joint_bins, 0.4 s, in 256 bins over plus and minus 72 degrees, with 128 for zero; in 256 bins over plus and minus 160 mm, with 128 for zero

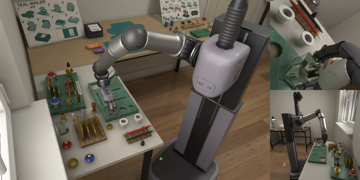R joints 117 12 -45 105 -102 73 11, 359 -334 62, 0 -1 -100, 37 93 0, 45, tips 13 8 105, 20 65 105, 5 65 105, -9 36 46. Torso joints 749. Base. Camera 880 254 854, -58 -49 -65, -68 73 6

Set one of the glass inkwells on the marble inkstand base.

124 130 130 126 130 127 127 94 128 128 128 128 128 128 128 128 128 128 128 128 128 128 128 128
